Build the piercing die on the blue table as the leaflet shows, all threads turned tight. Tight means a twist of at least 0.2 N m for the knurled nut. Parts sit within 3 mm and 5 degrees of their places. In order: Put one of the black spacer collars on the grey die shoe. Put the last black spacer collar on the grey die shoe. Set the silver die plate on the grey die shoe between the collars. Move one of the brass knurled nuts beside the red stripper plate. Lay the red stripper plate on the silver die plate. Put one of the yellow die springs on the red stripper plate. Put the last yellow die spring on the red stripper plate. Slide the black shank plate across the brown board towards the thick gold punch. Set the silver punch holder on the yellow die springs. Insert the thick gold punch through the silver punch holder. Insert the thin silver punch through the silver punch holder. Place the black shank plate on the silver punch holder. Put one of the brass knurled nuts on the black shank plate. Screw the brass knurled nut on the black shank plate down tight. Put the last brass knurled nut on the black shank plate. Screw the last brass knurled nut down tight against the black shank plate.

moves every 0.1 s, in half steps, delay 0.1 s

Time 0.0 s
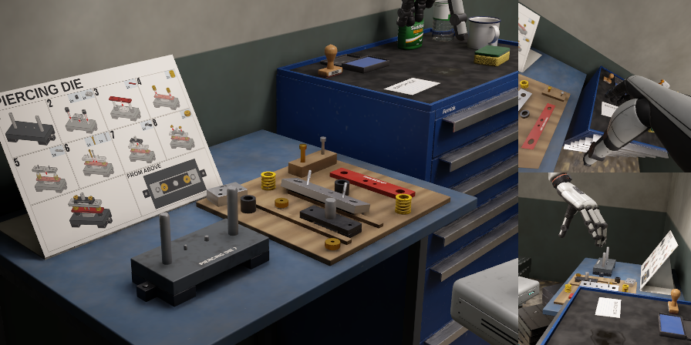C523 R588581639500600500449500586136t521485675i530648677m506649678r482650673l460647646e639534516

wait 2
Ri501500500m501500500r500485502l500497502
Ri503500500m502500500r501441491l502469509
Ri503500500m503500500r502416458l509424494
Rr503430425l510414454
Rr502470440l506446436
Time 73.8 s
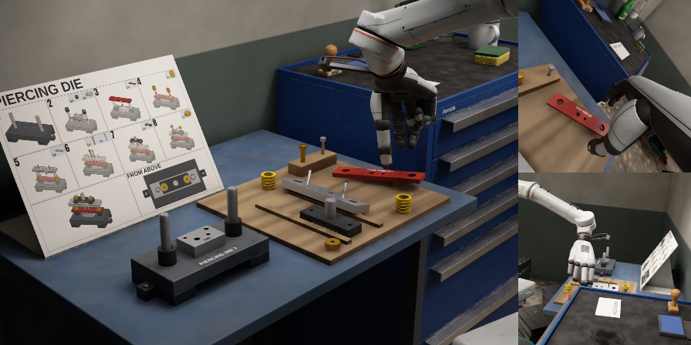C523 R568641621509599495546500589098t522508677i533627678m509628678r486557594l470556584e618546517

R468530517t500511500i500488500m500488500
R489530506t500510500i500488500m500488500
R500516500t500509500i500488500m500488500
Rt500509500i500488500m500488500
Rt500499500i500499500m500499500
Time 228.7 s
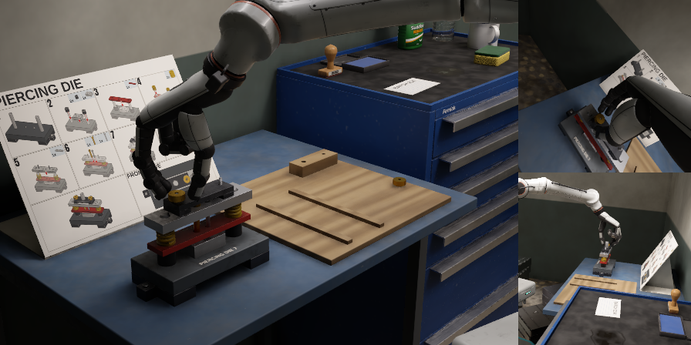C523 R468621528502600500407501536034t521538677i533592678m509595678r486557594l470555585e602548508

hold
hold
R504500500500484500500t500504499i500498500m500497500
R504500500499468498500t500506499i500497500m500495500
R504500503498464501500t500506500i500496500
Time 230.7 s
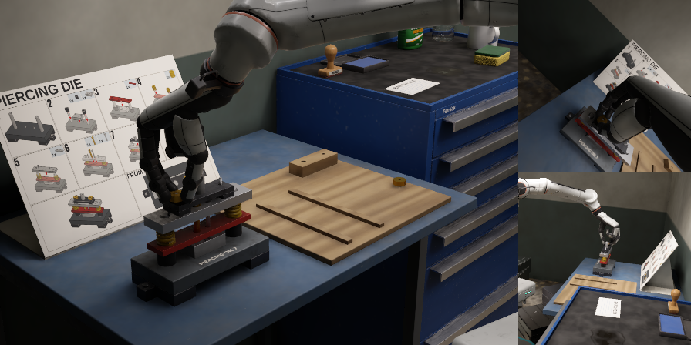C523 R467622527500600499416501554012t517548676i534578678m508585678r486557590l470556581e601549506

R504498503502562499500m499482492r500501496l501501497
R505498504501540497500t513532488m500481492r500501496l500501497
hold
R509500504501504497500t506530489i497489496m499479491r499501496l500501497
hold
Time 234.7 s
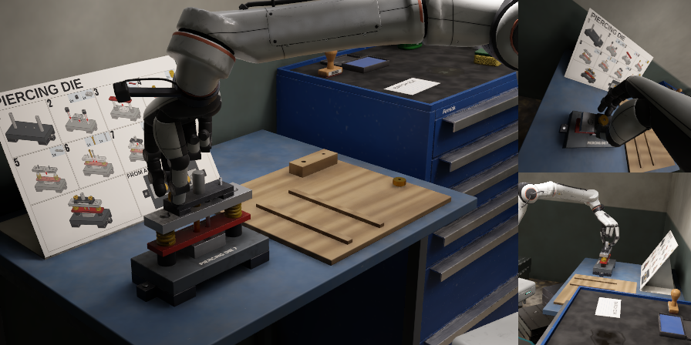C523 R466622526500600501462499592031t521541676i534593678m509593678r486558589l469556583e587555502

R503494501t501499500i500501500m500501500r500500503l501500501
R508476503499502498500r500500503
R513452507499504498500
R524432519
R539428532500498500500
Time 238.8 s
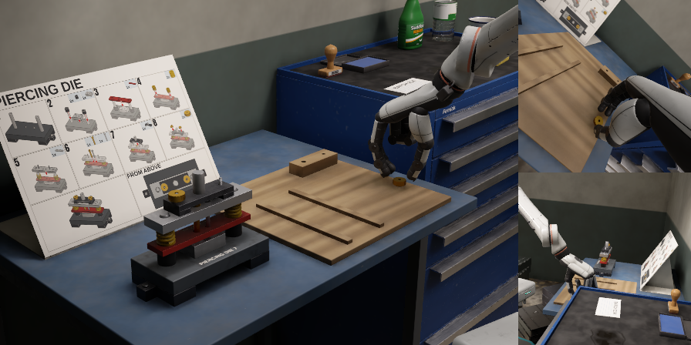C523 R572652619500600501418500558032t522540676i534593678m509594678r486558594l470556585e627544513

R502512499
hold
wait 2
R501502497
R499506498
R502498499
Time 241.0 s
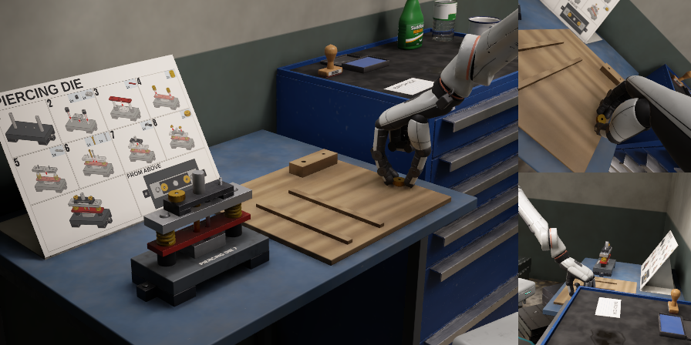C523 R572655619500600501418500558019t521545677i534585678m509585678r486557593l470555585e627544515

Rt501511497i499496499m499495498r500500496l501501496
Rr500500496l501501496
Rt500509498m500495498r500500496l501501496
Rt500508498r499500496
Rr499501496l500501497
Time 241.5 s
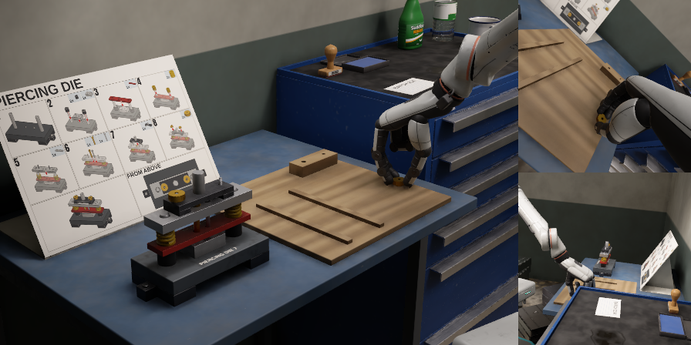C523 R572655619500600501418500558017t522547676i533586678m508585678r486557588l471556579e627545515

Rr500501496l500500497
Rr500501496l500501497
hold
R499500498t499508498r499501497l500501498
hold
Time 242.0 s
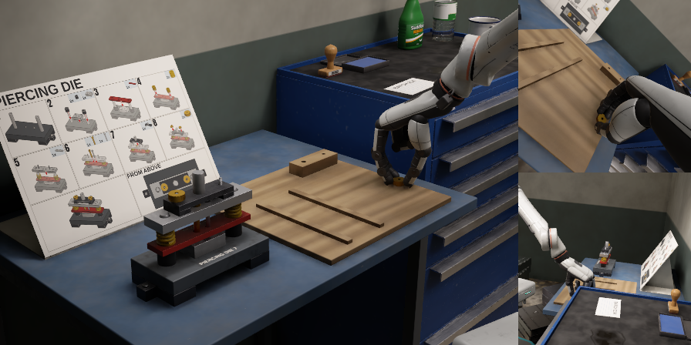C523 R572655619500600501418500558017t522547676i533586678m509585678r486558582l470558574e627545515

Rr500502498l500501498
hold
hold
R498478496
R494456492
R475438479
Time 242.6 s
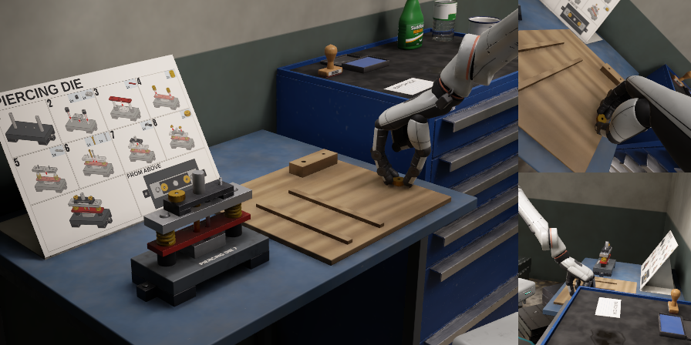C523 R572654618500600501418500558017t522547676i533586678m509584678r486560579l469559572e627544514

R456436462500498500500
R439446448
R430460439500496500500
R426468437
R429470438498496501500
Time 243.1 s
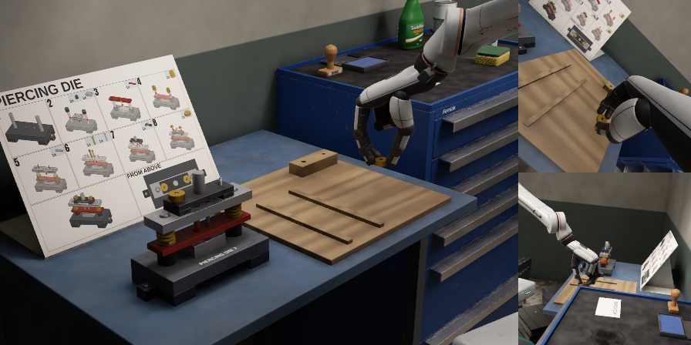C523 R561640609500600501418500557017t521547676i533586678m509584678r486560579l469559572e630544503

R426468437498496501500
R426468437498496501500
R427468439499496503500
R427468439499496503500
R429468438498496501500
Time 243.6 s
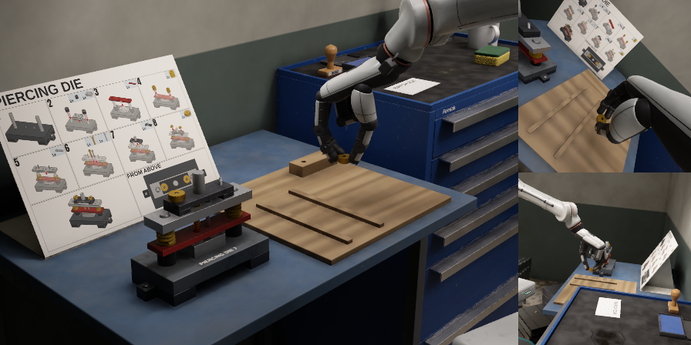C523 R538631590501600501416500554017t521547676i533586678m509584678r486560579l469559572e634544499

R427468439498496501500
R427468439499496503500
R429470438497496504500
R429468438498496501500
R427468439498496501500
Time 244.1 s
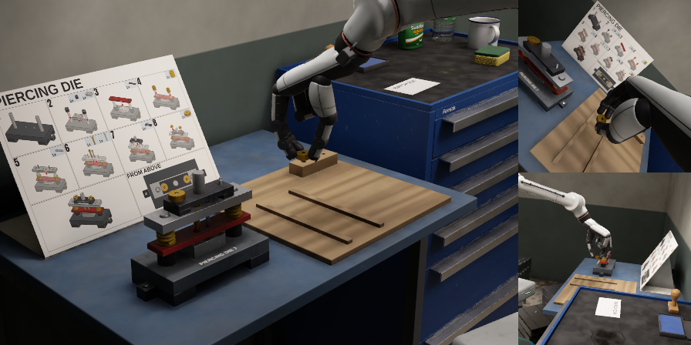C523 R518622572500600501414500551017t521547676i533586678m509584678r486560579l469559572e633544502

R428468440499496503500
R427468439499496503500
R426468437498496501500
R427472439498496501500
R431482441499496503500
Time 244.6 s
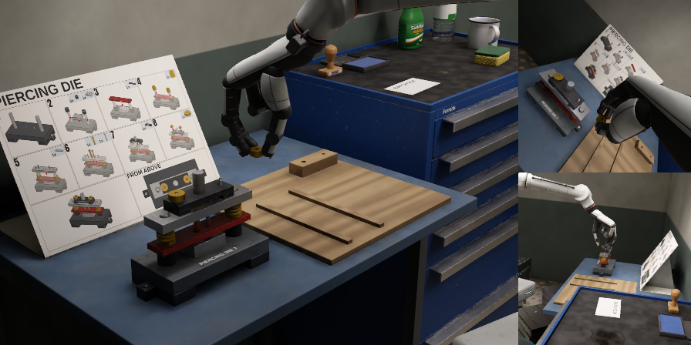C523 R497614555501600501412500548017t521547676i533586678m509584678r486560579l469559572e625544506

R438496446
R461518464
R485534485
R499524498
R503506501t498508498m500496499r499501500l500501500
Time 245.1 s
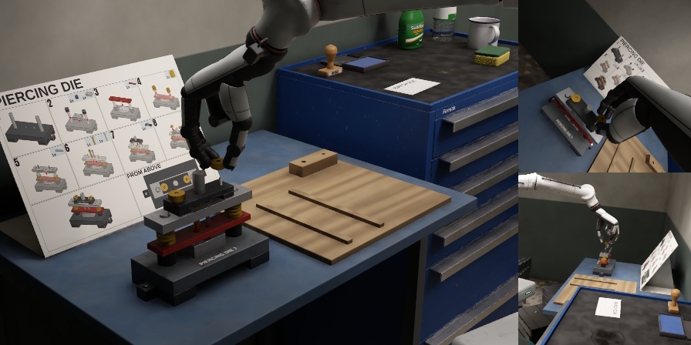C523 R483616543501600501412500547017t521547676i533586678m509584678r486560579l469559572e615545508

hold
hold
hold
hold
hold
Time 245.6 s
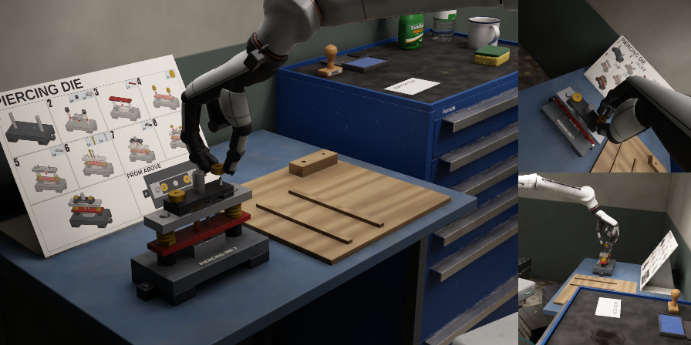C523 R483617543500600500412500547017t520547676i533585678m509585678r485561579l468560572e616545507

hold
R504498500t501508498
hold
R503496501
hold
R503500501
R505506502499498498500
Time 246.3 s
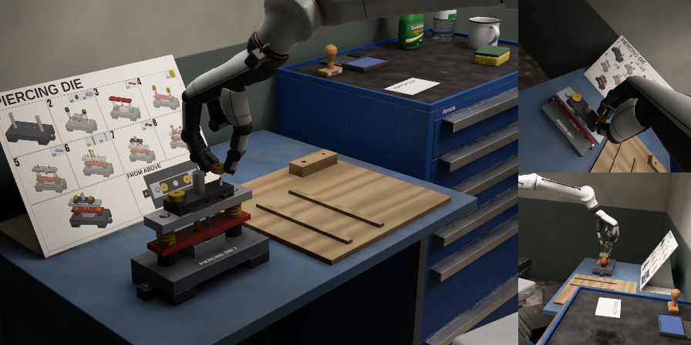C523 R484617543500600500412500547017t520547676i533585678m509585678r485561579l468560572e616545507

R505508502
R503508501
R502506499
R502508499
R502508499
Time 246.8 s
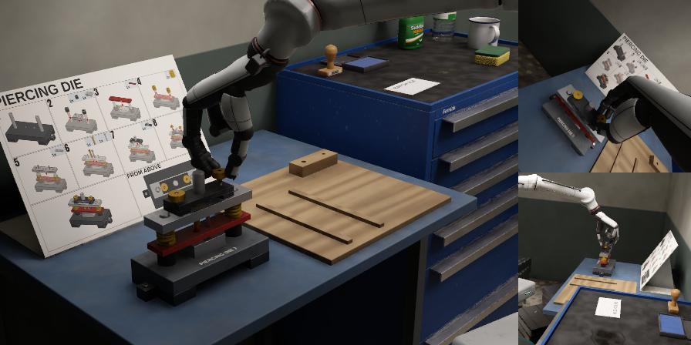C523 R484619543501600500411501546017t520547676i533585678m509585678r485561580l468560572e615545508

R503508501
R503506501
hold
R503498501
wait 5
R503500501500514500500
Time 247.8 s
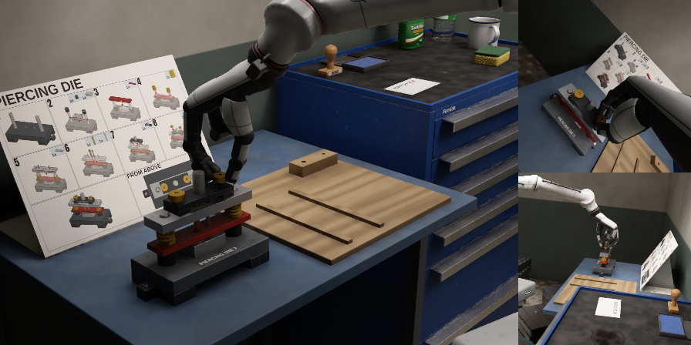C523 R484621543501600500411501546017t521546676i533585678m509584678r485561580l468560572e615545508

R503500501500528500500
R502500499500532500500
R502500499500532500500
R503500501500532500500
R503500501502532499500
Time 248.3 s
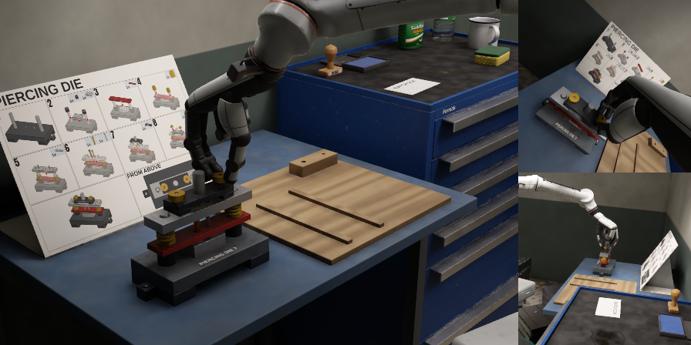C523 R484621543500600499424500565017t520546676i533585678m509585678r485561580l468560572e614545507

R503500501502532499500
R503500501499530498500
R503500501499518498500
hold
Rt502509498
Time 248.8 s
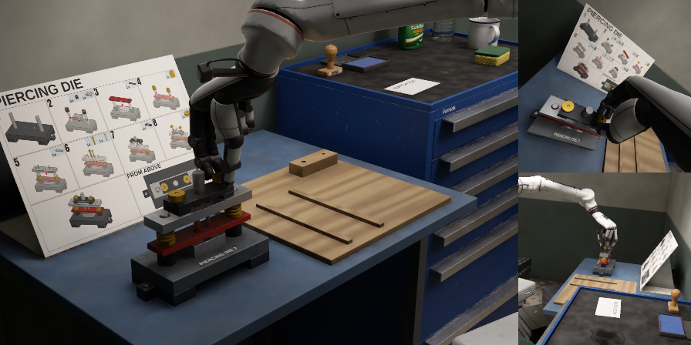C523 R484621543500600499444501583017t521546676i533585678m509585678r485561580l468560572e609546507

hold
Rt501506499i500497499m500497499
Rt500502500i500499500m500499500
Rt499499500i500501500m500501500
Rt499499500m500502500
R502500499t499498500i500502500m500502500
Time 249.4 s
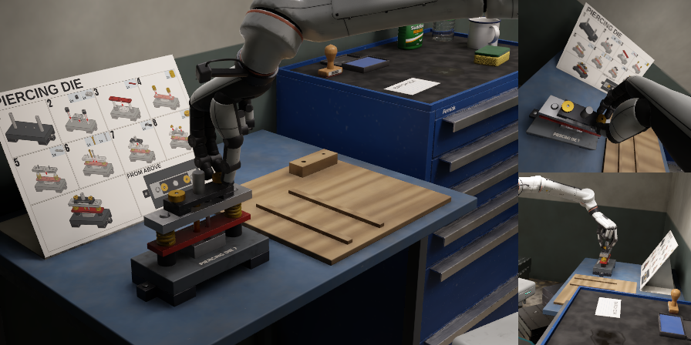C523 R484621543500600499444501583019t521545677i534586678m509585678r485561580l468560572e609546507

Rt500498500i500503500m500503500
Rt500495500i500506500m500507500r500499502l500499502
Rt500494500i500507500m500508500r501496505l500500504
Rr500497509l501498505
Rr500499506l502497508
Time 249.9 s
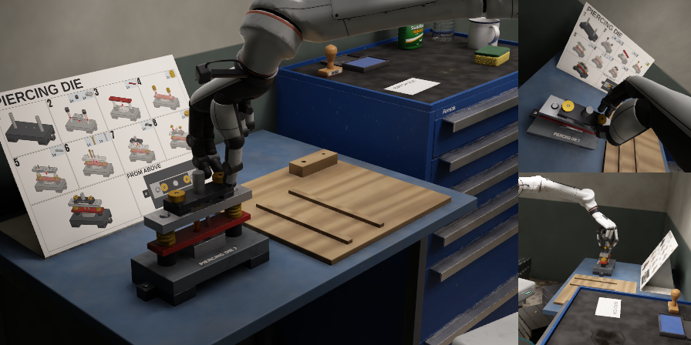C523 R484621543500600499444501583033t521539677i534593678m509594678r486558583l468559575e609546507

Rt501499500r500500504l501498505
Rr500500503
R504498503r500500503l500500502
R509500509r500500503
R515500519r500500503l501500502
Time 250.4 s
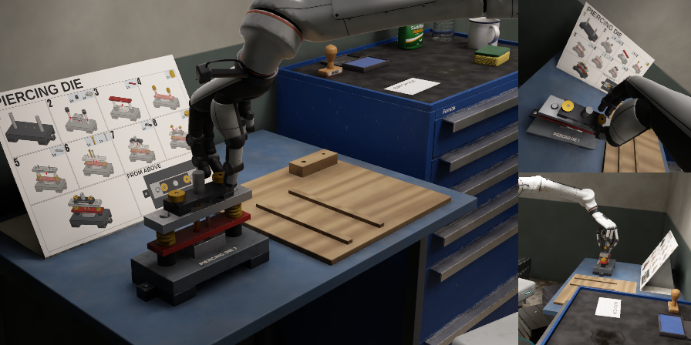C523 R484621544500600499444501583035t521538677i534595678m509595678r486557590l469557582e609546507

R507500535r500500503l501499502
R493498542
R481500507
R474498468
R459498465t504504499
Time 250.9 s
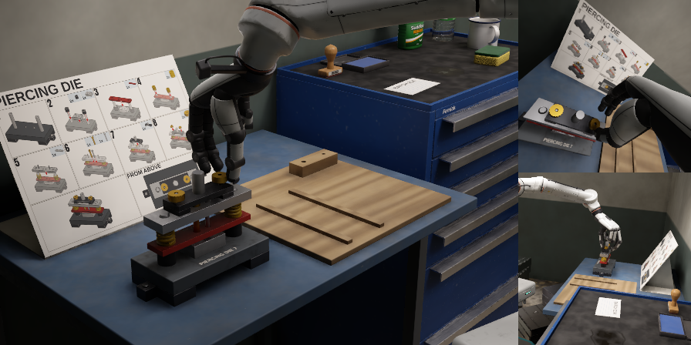C523 R484621550501600499444502583039t518534677i534595678m509595678r486557594l470556584e608547508

R454498477t507506499
R487498457t506508499
R532498431t502505499
R545494461t500501500
R538498512t498499500
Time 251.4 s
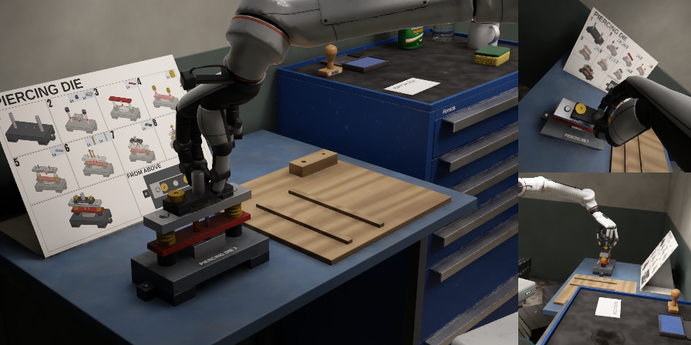C523 R479621537500600499444501583034t523539676i534595678m509595678r486557594l470556584e605547506

R540502533m499496498
R548500531t499498500m499492497
R550498522m499492497
R542500521
R497500538i498491498m500501500
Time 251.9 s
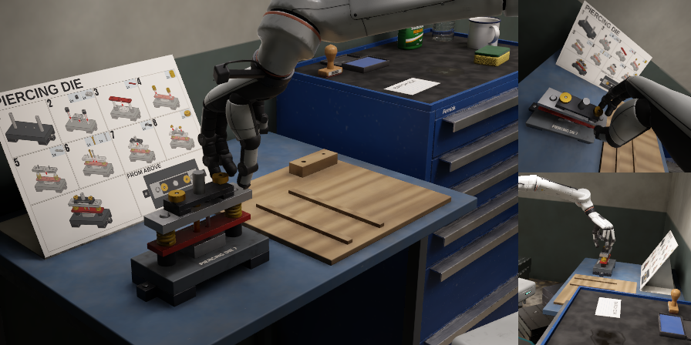C523 R491621543500600499443500582039t521538676i535602679m509593677r486557594l470556584e615545506

R449500554i499491498m500502501
R443502521i500498500
R460500476i500501501
R459496465
R454498477t508506500i500501500
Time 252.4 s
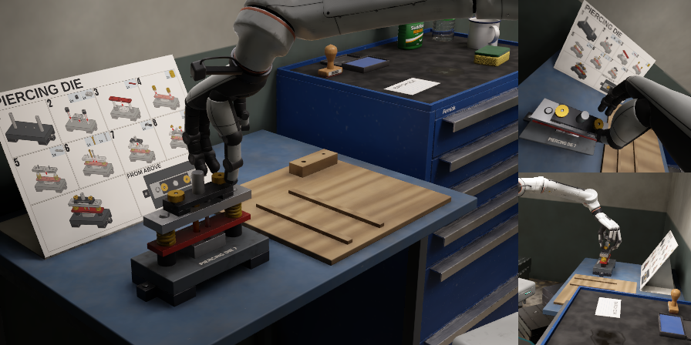C523 R481621546501600499444502583041t516532677i533594678m509595678r486557594l470556584e606547508

R489500458t506508500
R532498431t502504500
R544494463t499500500
R538498512
R540502533
